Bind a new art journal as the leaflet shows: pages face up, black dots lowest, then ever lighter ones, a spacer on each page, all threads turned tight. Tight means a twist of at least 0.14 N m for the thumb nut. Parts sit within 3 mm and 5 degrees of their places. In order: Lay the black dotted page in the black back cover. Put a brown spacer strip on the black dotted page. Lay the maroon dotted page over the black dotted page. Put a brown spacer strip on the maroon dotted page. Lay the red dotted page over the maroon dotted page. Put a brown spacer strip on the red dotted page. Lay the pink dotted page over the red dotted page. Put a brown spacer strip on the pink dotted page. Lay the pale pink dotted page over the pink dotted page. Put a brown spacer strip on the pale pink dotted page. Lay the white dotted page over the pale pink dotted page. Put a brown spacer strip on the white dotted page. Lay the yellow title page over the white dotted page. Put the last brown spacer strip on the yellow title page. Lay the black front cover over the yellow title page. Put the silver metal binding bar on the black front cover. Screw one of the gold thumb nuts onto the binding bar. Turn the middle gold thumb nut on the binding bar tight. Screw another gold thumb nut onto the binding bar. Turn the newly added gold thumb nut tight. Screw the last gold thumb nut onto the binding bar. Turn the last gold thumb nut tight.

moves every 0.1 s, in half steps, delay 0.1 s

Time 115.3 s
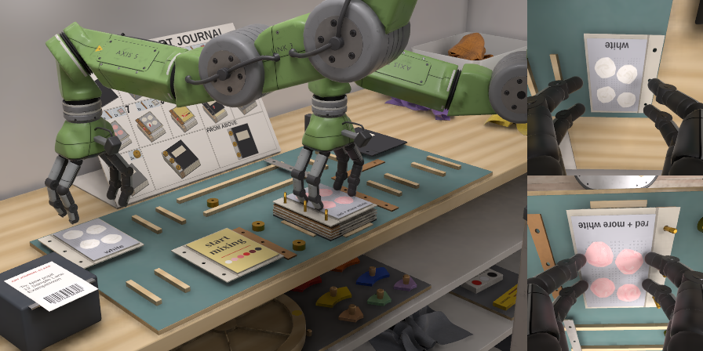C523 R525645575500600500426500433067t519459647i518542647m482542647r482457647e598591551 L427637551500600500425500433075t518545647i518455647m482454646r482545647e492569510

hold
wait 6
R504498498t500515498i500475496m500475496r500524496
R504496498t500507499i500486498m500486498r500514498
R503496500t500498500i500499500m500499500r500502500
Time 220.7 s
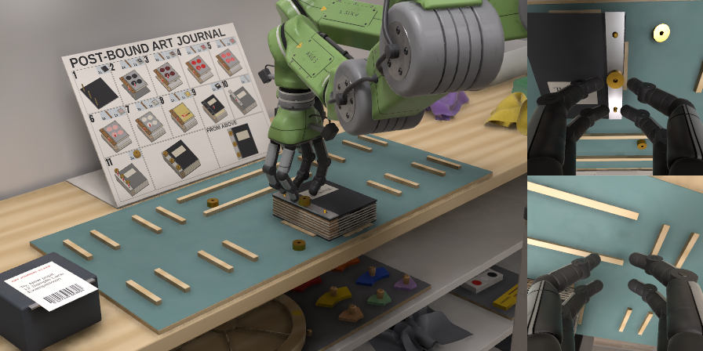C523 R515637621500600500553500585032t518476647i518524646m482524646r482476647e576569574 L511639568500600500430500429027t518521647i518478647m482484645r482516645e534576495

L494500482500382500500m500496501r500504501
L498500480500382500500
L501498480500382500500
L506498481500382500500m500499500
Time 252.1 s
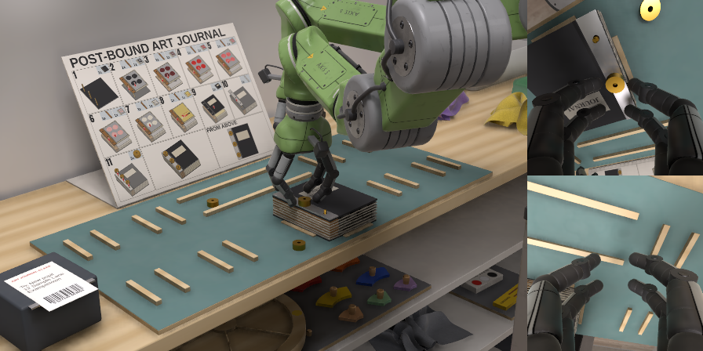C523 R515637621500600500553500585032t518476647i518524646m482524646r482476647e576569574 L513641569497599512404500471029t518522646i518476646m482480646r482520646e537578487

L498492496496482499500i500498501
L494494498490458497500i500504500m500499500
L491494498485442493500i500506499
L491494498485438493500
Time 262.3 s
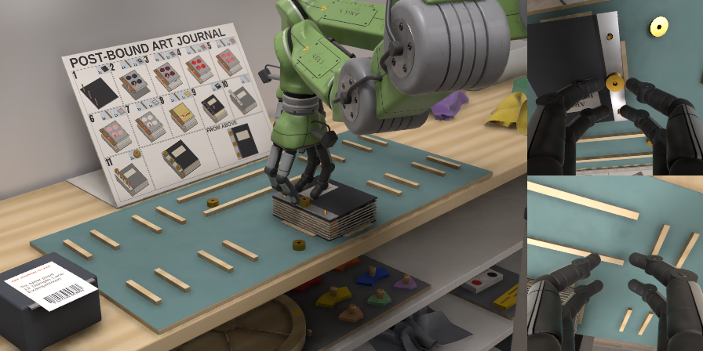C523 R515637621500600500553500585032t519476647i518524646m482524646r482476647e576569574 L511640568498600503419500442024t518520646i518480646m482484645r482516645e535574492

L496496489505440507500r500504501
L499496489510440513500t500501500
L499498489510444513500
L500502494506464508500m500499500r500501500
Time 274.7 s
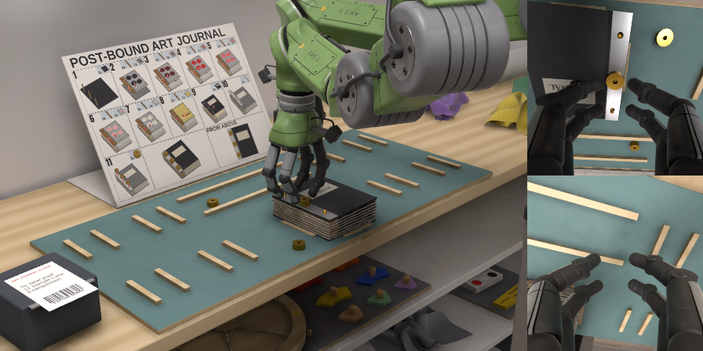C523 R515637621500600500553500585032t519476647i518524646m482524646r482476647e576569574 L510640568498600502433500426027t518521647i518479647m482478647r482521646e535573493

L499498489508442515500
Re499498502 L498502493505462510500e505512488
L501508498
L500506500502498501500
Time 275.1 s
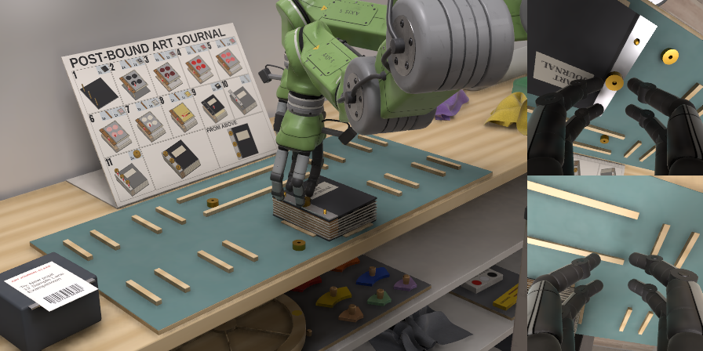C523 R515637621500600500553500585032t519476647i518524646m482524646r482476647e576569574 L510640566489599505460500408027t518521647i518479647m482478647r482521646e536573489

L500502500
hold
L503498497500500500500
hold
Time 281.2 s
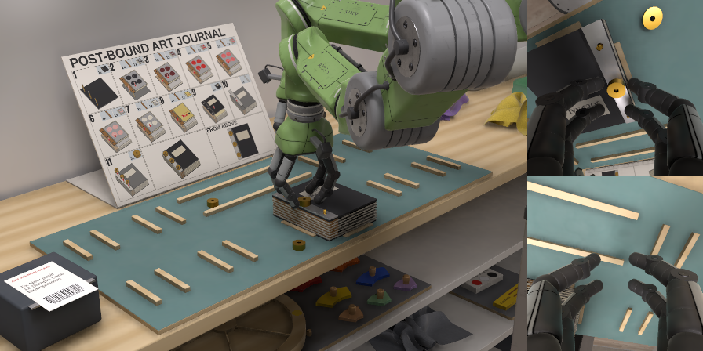C523 R515637621500600500553500585032t518476647i518524646m482524646r482476647e576569574 L513641567497599512405501468026t518521647i518479646m482480646r482520646e537577486

hold
hold
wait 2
L500494503t500502500i500496501m500497501r500503500
L498486509i500496500
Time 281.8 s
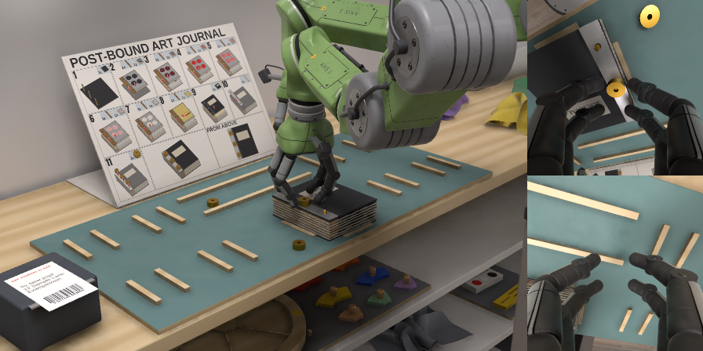C523 R515637621500600500553500585032t519476647i518524646m482524646r482476647e576569574 L513641567496599512404500471026t518521647i518479646m482480646r482520646e537578486

L498476509497502500500t500502500r500503500
R500498497 L497474503496500499500i500499499r500502500
R488494487500496500500 L491480492494488498500t500501500m500499500
R472488471500492500500 L480486477493472496500
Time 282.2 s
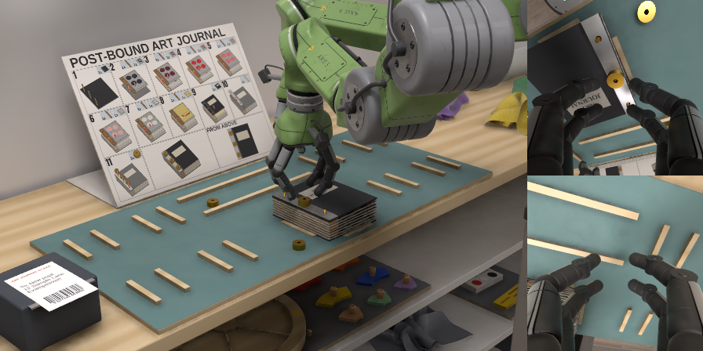C523 R515637621500600500553500585032t519476647i518524646m482524646r482476647e576569574 L513638569497599510404500471032t518523647i518475647m482477647r482523646e536576488

R443482446500484500500 L461486456491448495500
R418478424500478500500 L444484439491426495500
R402484411500474500500 L434486430492414493500
R402494408500474500500 L429488429494412495500
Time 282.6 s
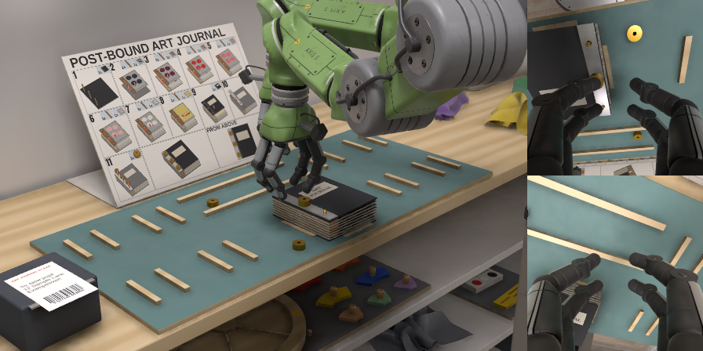C523 R504634611500600500544500590032t518476647i518524646m482524646r482476647e570566572 L505635561498600504420500440032t518524647i518476646m482476647r482524646e536573487

R402506408502474501500 L432492429495412496500
R407514415500474503500 L434494430497414500500
R430516435500480503500 L434498430499412502500
R457512458499488502500 L434502430499412502500
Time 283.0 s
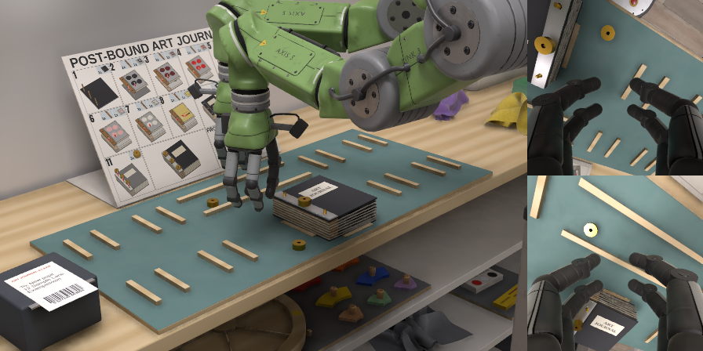C523 R483635593501600501527499596032t518476647i518524646m482524646r482476647e555562567 L491633546500600500470501404032t518524647i518476646m482476647r482524646e537569484

R482506482 L436506430499414502500
R504498501500500500500 L503498500500500500500
hold
hold
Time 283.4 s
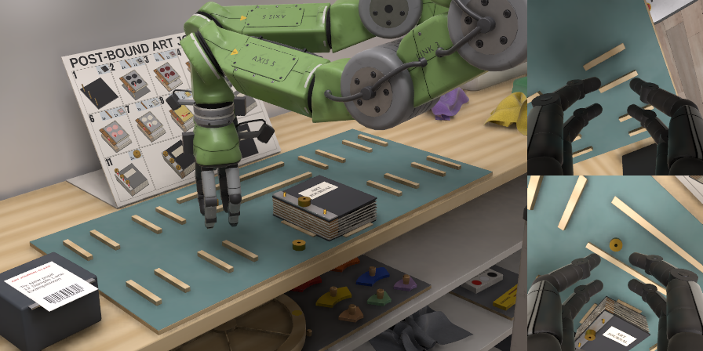C523 R477636588501600501522499598032t518476647i518524646m482524646r482476647e550560565 L481634536501600501513501401032t518524647i518476646m482476647r482524646e537568482

hold
hold
Re497486500 L502500501e497490503
R501498498 L491498508500506500500
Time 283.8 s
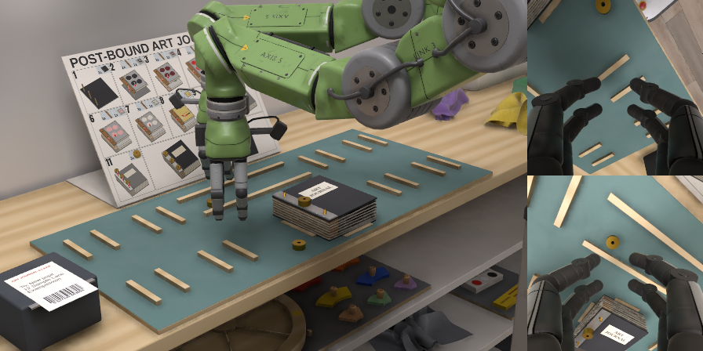C523 R478636588501600501522499598032t518476647i518524646m482524646r482476647e550560566 L484633539500600500502500400032t518524647i518476646m482476647r482524646e537568483

L474496518499512502500
L451496524499518502500
L432492524500526503500
L419492512502532501500
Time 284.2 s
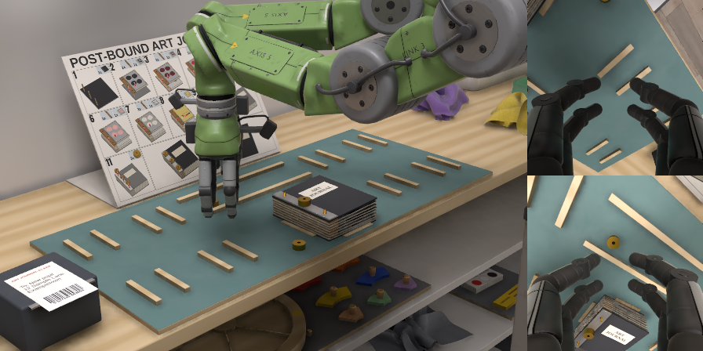C523 R478636588501600501522499598032t518476647i518524646m482524646r482476647e550558566 L478633542500600500495500400032t518524647i518476646m482476647r482524646e532568487

L412490495502536501500
L410490476502538501500
L415490461500538503500
L430492456499534502500
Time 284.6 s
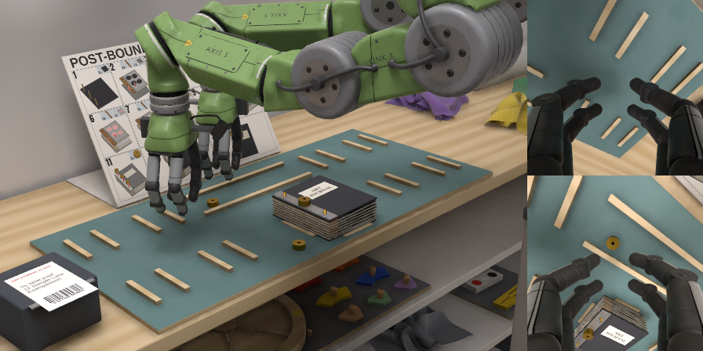C523 R478636588501600501522499598032t519476647i518524646m482524646r482476647e550559566 L460632542501600500471501404032t518524647i518476646m482476647r482524646e521568494

L447494460499528502500
L468496473500518503500
L483496483500508503500
L494496492
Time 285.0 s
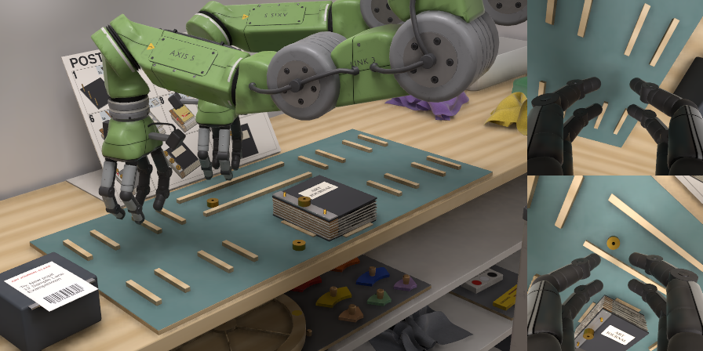C523 R478636588501600501522499598032t519476647i518524646m482524646r482476647e550559566 L448631534501600500452501412032t518524647i518476646m482476647r482524646e514569495

hold
hold
hold
hold
hold
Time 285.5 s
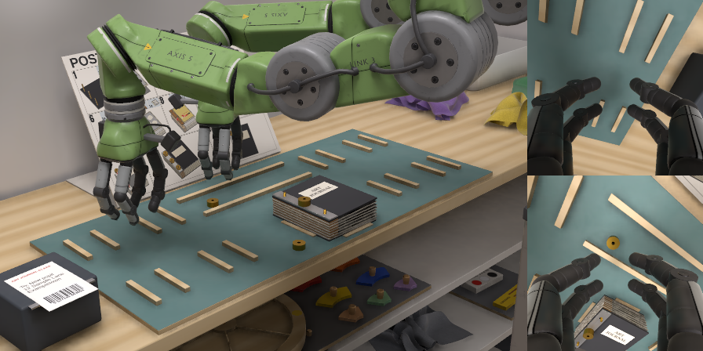C523 R478636588501600501522499598032t518476647i518524646m482524646r482476647e550559566 L446631533500600500451500413032t518524647i518476646m482476647r482524646e514569495

L504498501
hold
L504498501
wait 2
R501516498499500502500e495492503 Le497488503
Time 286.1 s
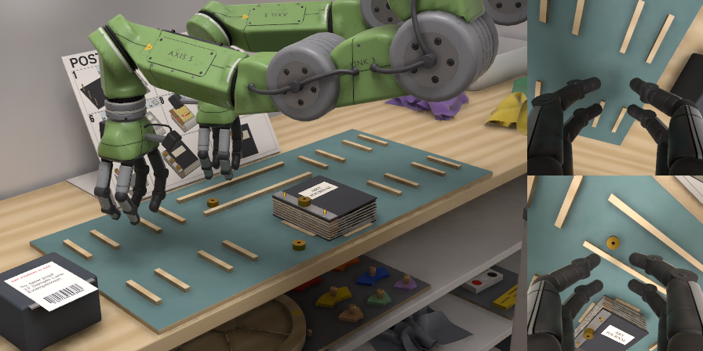C523 R478636588501600501522499598032t518476647i518524646m482524646r482476647e550559566 L447631533500600500451500413032t518524647i518476646m482476647r482524646e514569495

R500536497499498504500
R500550497
R501554498
R500546500
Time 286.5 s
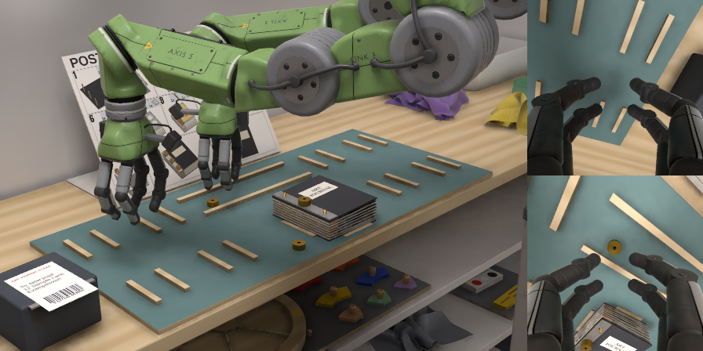C523 R478643588500600500521500598032t518476647i518524646m482524646r482476647e549559566 L447631533500600500451500413032t518524647i518476646m482476647r482524646e514567495

R503538500
R503524500
R503512500
R503504500
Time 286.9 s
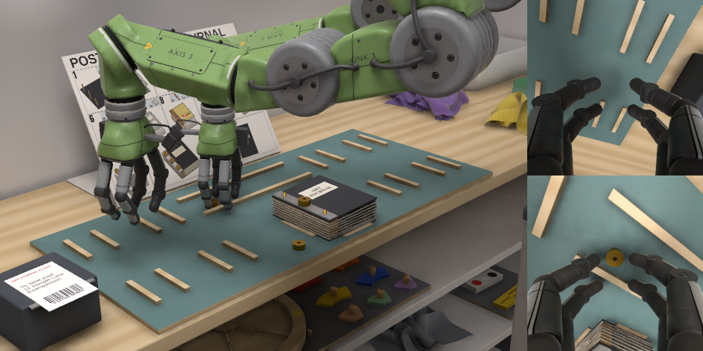C523 R477651588500600500521500598032t519476647i518524646m482524646r482476647e547560567 L447631533500600500451500413032t518524647i518476646m482476647r482524646e514567495

hold
hold
hold
hold
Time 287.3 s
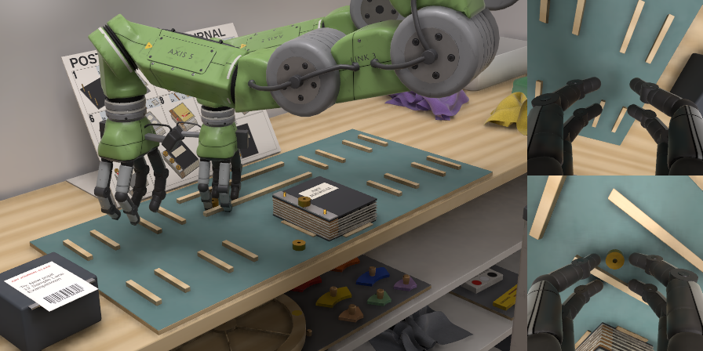C523 R477652588500600500521500598032t519476647i518524646m482524646r482476647e546560567 L447631533500600500451500413032t518524647i518476646m482476647r482524646e514567495

R506498500
hold
Rr500499500
R504498501
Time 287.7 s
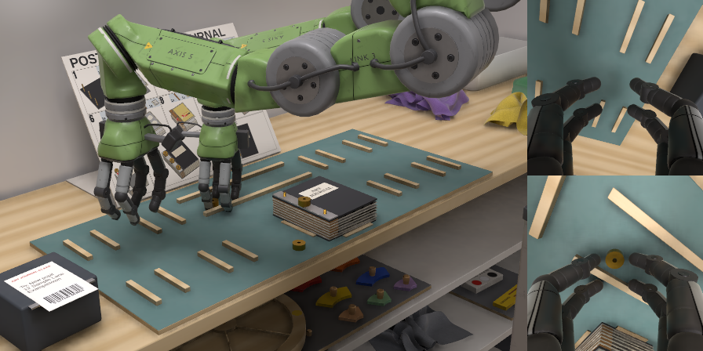C523 R477652588500600500521500598032t518476647i518524646m482524646r482476647e547561567 L447631533500600500451500413032t518524647i518476646m482476647r482524646e514567495

hold
hold
hold
hold
hold
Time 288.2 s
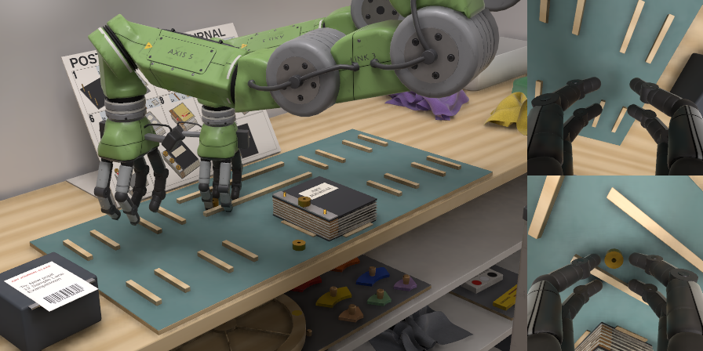C523 R477652588500600500521500598032t518476647i518524646m482524646r482475647e547561567 L447631533500600500451500413032t518524647i518476646m482476647r482524646e514567495

hold
Rr500501500
Rt500502500i500498500m500498500r500502500
Rt500505500i500493500m500492500r500508500
Ri500490500m500490500r500510500
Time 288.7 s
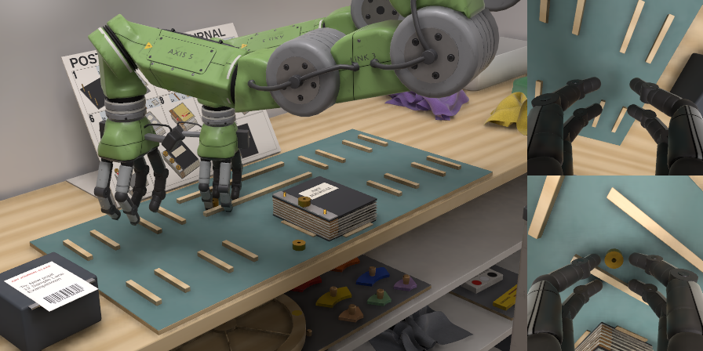C523 R477652588500600500521500598032t518476647i518524646m482524646r482476647e547561567 L447631533500600500451500413032t518524647i518476646m482476647r482524646e514567495

Rt500505500i500496500m500501500r500505500
Rt500505500i500495500r500502500
Rt500502500r500500499
Rt500503499i500493498m500489497r500507498
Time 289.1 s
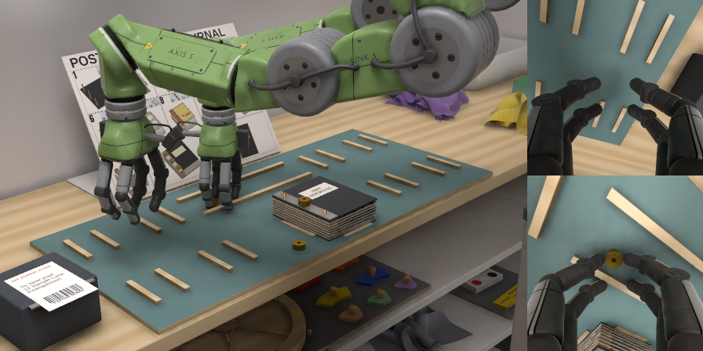C523 R477652588500600500521500598020t519482647i518517646m482522647r482482647e547560567 L447631533500600500451500413032t518524647i518476646m482476647r482524646e514567495

Rt500506497i500487495m500481495r500513496
Rt500507497
R504498498t500508497i500487495r500512496
Rt500510496i500487494r500513495
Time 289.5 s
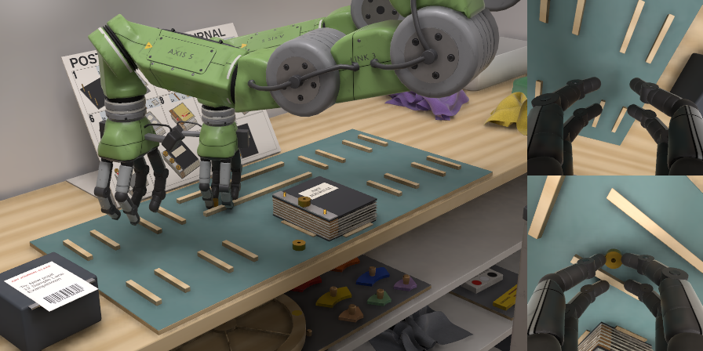C523 R477652588500600500521500598017t518482646i518515646m482518646r482485646e547560567 L447631533500600500451500413032t518524647i518476646m482476647r482524646e514567495

R504492498t500511496i500485494m500485495r500515494e503508500 Le499498502
R504484498e507508498
R504472498m500484494e510504498
R504458498m500483493 Le497504503
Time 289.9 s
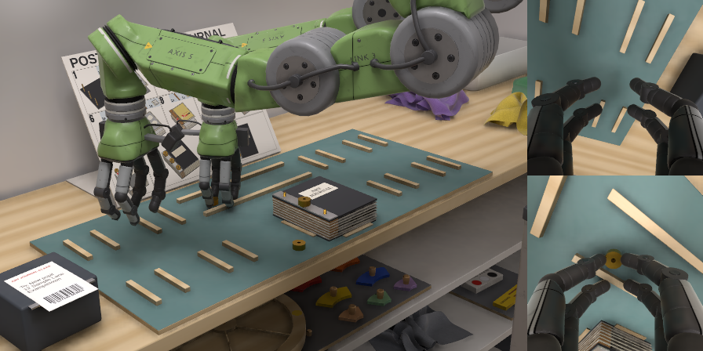C523 R477651588500600500520500598016t518483646i518514646m482518647r482486646e548562566 L447631533500600500451500413032t518524647i518476646m482476647r482524646e514567495

R506452500
R507458498m500495498r500504498
R515468492500498500500t500509497i500488495m500497499r500502499 L503498500
R525478480498494499500t500507497i500490496m500499499r500501500
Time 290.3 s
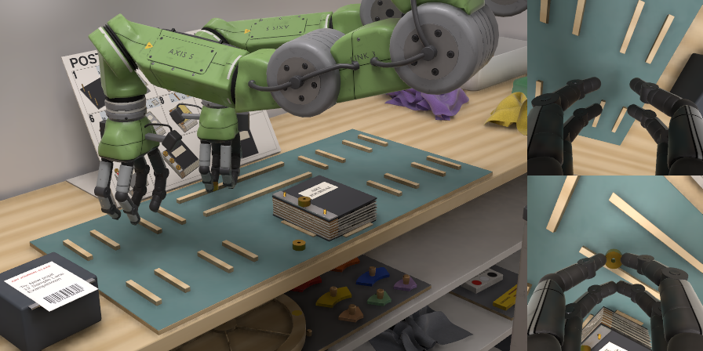C523 R478642588499600500521500598016t518483646i518514646m482507643r482495642e550561566 L447631533500600500451500413032t518524647i518476646m482476647r482524646e514568495

R551476462498490499500t500509496i500488495m500497498r500502499
R574468445500484500500t500510496i500486494m500495498r500504498
R590468432501480498500i500485494m500494498r500505498
R592472429500480497500
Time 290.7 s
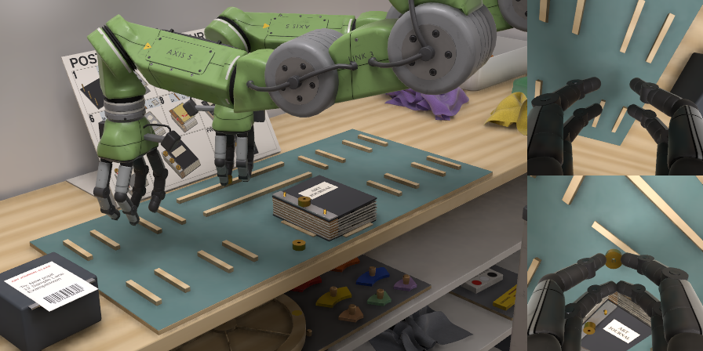C523 R487637581499600500514500599016t518483646i518515646m482508643r482495642e562567560 L446631533500600500451500413032t518524647i518476646m482476647r482524646e514568495

R591486431500480497500
R590502432500480497500
R588514431500480497500
R586518434500480497500
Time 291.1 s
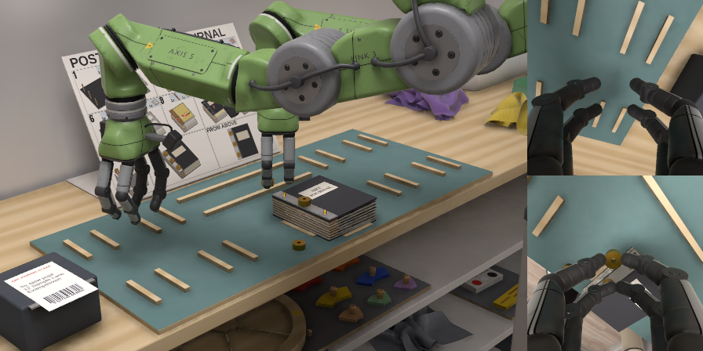C523 R505634566499600501500499600016t518483646i518514646m482507643r482495642e582572552 L447631533500600500451500413032t518524647i518476646m482476647r482524646e514568495

R568518448498484499500
R546514465498490499500
R523508483t500508497i500488495m500497499r500502499
Rt500505498i500493497m500502500r500497501
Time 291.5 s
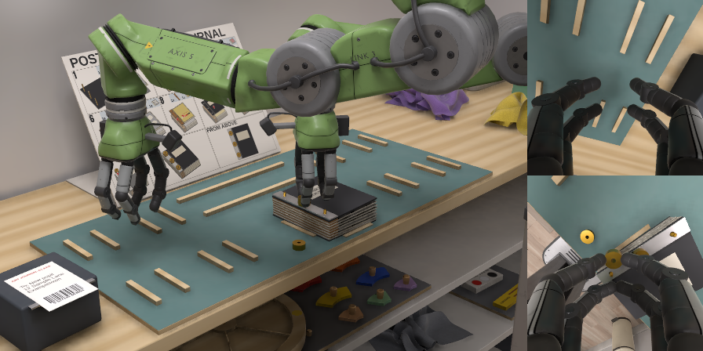C523 R519637556499600500489499599016t518483646i518514646m482507643r482495642e596575548 L447631533500600500451500413032t518524647i518476646m482476647r482524646e514568495

Rt500504499i500495498m500504501r500496502
hold
Rt500504499i500494498
Rr500499500
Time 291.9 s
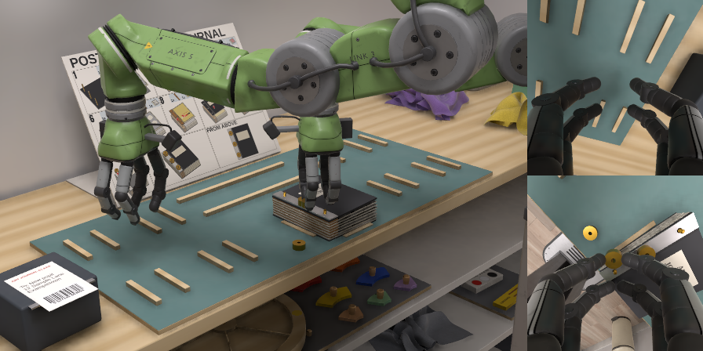C523 R519638555500600500489500599017t518482646i518515646m482510644r482492644e597575548 L447631533500600500451500413032t518524647i518476646m482476647r482524646e514568495

R510498501
R524500502
R533502505
R533502505
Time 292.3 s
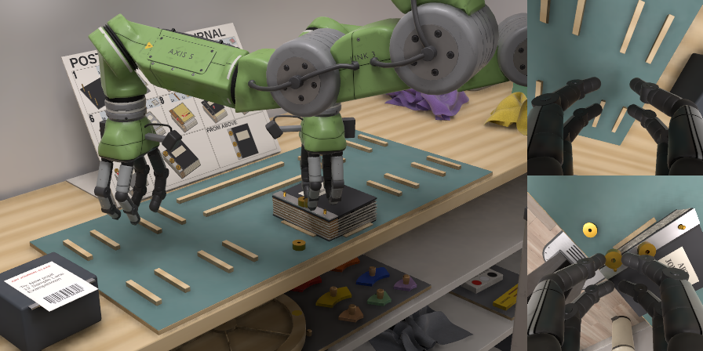C523 R521637555499600500489500599017t518482646i518515646m482511644r482491644e599575548 L447631533500600500451500413032t518524647i518476646m482476647r482524646e514568495

R526502504
R517504502
R507504501
R503504500
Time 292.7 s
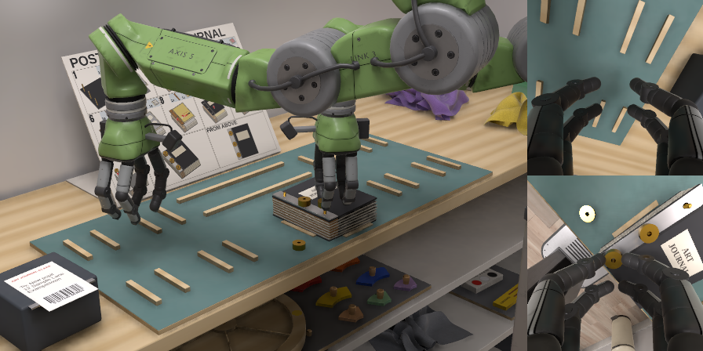C523 R526638556499600500488500599017t518482646i518515646m482511644r482491644e604576548 L447631533500600500451500413032t518524647i518476646m482476647r482524646e514568495

R503506500
R503506500
R503506500
R503504500
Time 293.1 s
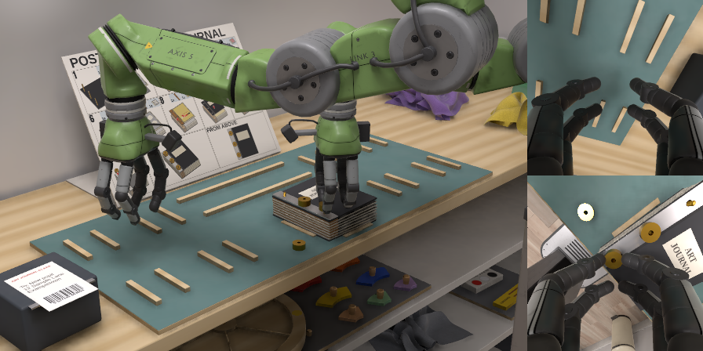C523 R527640556500600500489500599017t518482646i518515646m482511644r482491644e604576548 L447631533500600500451500413032t518524647i518476646m482476647r482524646e514568495

R503504500
hold
hold
hold
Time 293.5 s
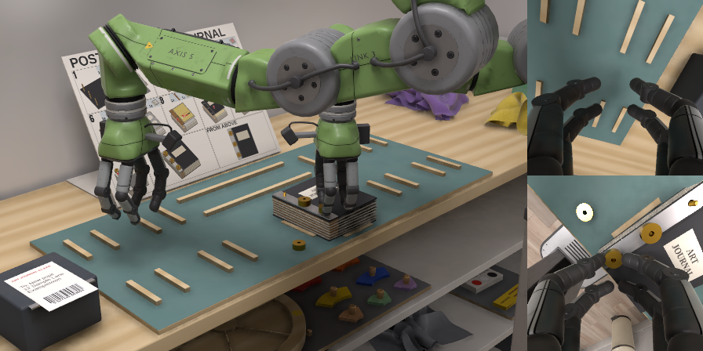C523 R527641556500600500489500599017t518482646i518515646m482511644r482491644e604576548 L447631533500600500451500413032t518524647i518476646m482476647r482524646e514568495

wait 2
R502500491500546500500
R502500483500590500500
R500500482500612500500t500506499i500492498m500498500r500502500
R496500483500612500500t500507498i500490497m500496499r500504499
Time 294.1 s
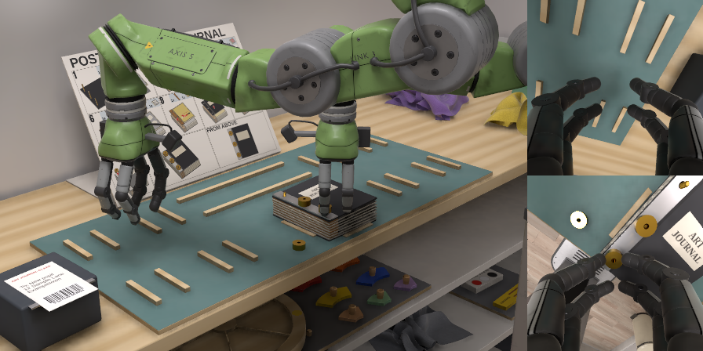C523 R527641555500600500519500598017t518483646i518515646m482511644r482491644e604577548 L447631533500600500451500413032t518524647i518476646m482476647r482524646e514568495

R493500484500614500500t500507497i500488496m500495498r500505498
R490500487500614500500t500509497i500486495m500494498r500506498
R488500490500614500500t500510496i500485494m500494498r500506497
R487500491499612502500t500511496i500483493m500493497r500507497
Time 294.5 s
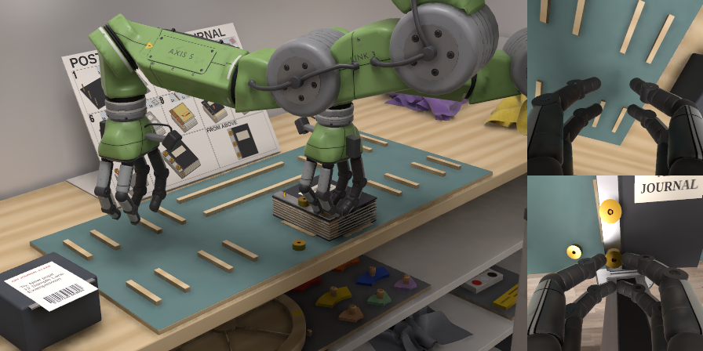C523 R525641552500600501584500554016t518483646i518515646m482508643r482494643e602581547 L447631533500600500451500413032t518524647i518476646m482476647r482524646e514568495

R485500495499612502500
R486498498500614500500
R485500503500614500500r500506497
R485500505500614500500
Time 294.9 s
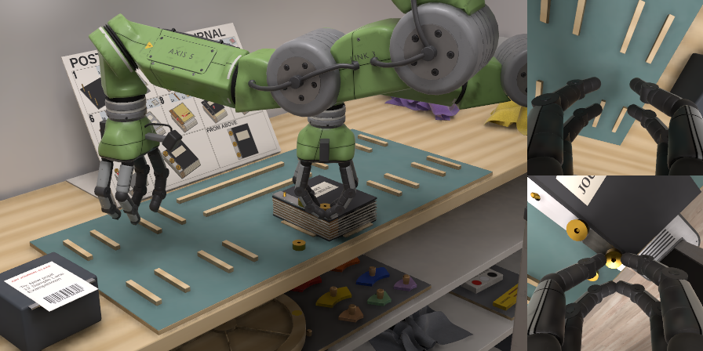C523 R521641551500600500597500476016t518483646i518514646m482507643r482495643e598583547 L447631533500600500451500413032t518524647i518476646m482476647r482524646e514568495

R487498510499614502500
R490498512499614502500
R494500513500612500500
R495500515500606500500
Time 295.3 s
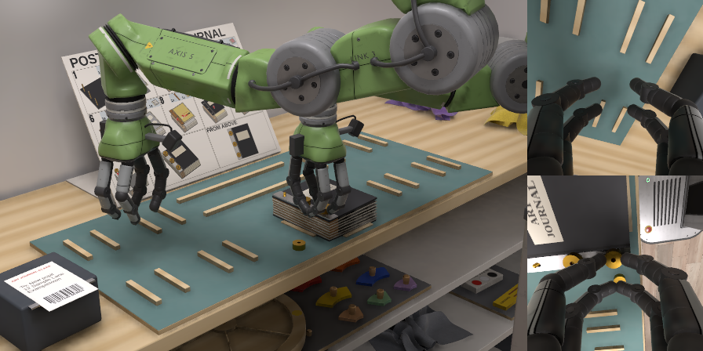C523 R518641553500600500549500413016t518483646i518514646m482507643r482495643e595586548 L447631533500600500451500413032t518524647i518476646m482476647r482524646e514568495

R498500509500568500500
R500500503500528500500
hold
hold
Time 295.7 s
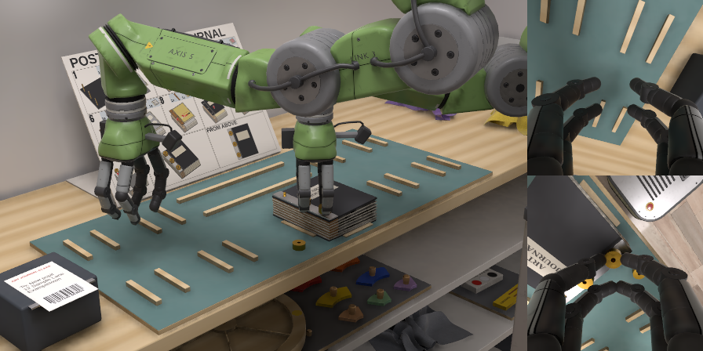C523 R518641555500600500501500400016t518483646i518514646m482507643r482495643e594587548 L447631533500600500451500413032t518524647i518476646m482476647r482524646e514568495

R501498498t500509497i500488496m500496498r500504498
R503496497500490500500t500503499i500496499m500498499r500502499
R504492493500454500500t500499500i500501500m500501500r500499500
R505486488500414500500t500499500i500501500m500501500r500499500
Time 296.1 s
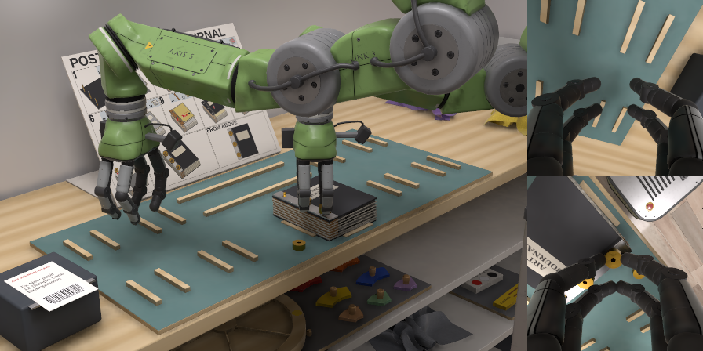C523 R518641555500600500502500400016t518482647i518514646m482507643r482494643e594587548 L447631533500600500451500413032t518524647i518476646m482476647r482524646e514568495

R507484485499392502500t500499500i500502500m500502500r500498500
R512490486500388500500t500498500i500502500m500502500r500498500
R513496488500388500500t500496500i500505500m500508502r500490502
R516498490500388500500t500498500m500510503r500489503
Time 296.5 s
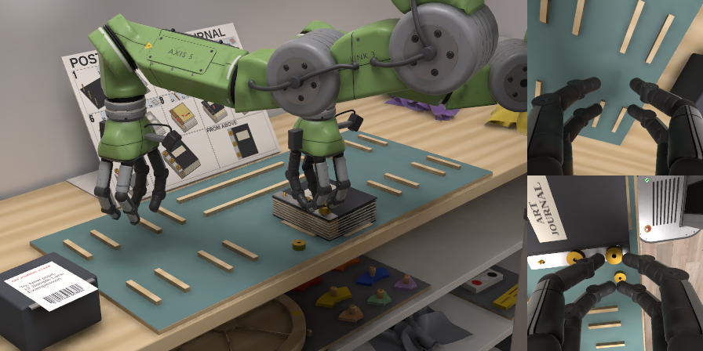C523 R519638552500600500565500424020t518481647i518516646m482509643r482492643e595585548 L447631533500600500451500413032t518524647i518476646m482476647r482524646e514568495

R519498493500388500500i500504500m500510503r500489503
R520498496500388500500r500493502
R518500500499388502500m500504501
R519500503499388502500r500498500
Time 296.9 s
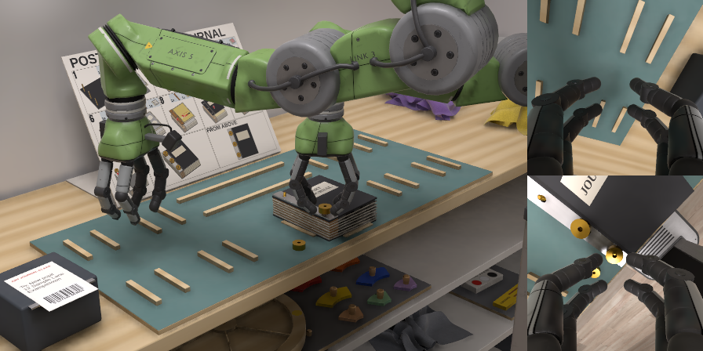C523 R522638550500600500600500494027t518479647i518521646m482519646r482481646e599582547 L447631533500600500451500413032t518524647i518476646m482476647r482524646e514568495

R520500507500388500500
R518498510500388500500r500499500
R514498512500388500500
R511500515500388500500
